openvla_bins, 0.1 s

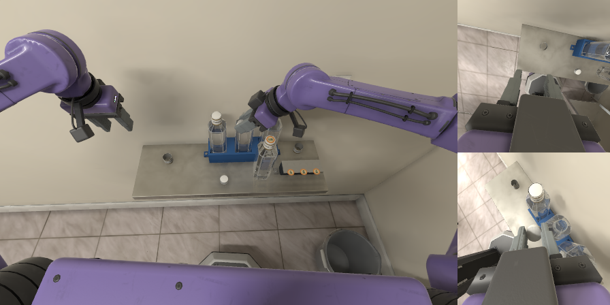R 40 -81 586, -56 25 79, 38 -77 51, 29. L -275 -69 515, 0 34 94, 100 -3 1, 44. Base. Head 3 59. Camera 705, 0 -52 -85

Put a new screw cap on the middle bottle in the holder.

131 121 132 131 120 121 0 128 128 128 128 128 128 121 128 128 128 128 128
